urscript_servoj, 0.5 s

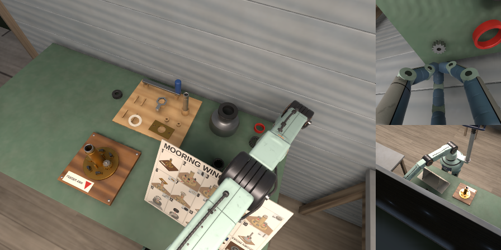R joints 19 70 36 3 44 -62, 753 -259 62, 39 -13 -91, 70 69 20, 0, tips 0 -7 147, 7 4 147, -7 4 147. Torso joints 303. Base. Camera 144 -36 867, 48 18 -86, 40 -92 4
servoj([0.3263, 1.2282, 0.6265, 0.0506, 0.7649, -1.0854])
rq_move(255)
set_thumb([0.000, -0.007, 0.147])
set_index([0.007, 0.004, 0.147])
set_middle([-0.007, 0.004, 0.147])
set_torso([0.303])
set_base([0.000, 0.000, 0.0000])

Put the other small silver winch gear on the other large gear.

servoj([0.3220, 1.2846, 0.6221, 0.0462, 0.7110, -1.0741])
set_thumb([0.000, -0.003, 0.145])
set_index([0.003, 0.002, 0.144])
set_middle([-0.002, 0.001, 0.144])
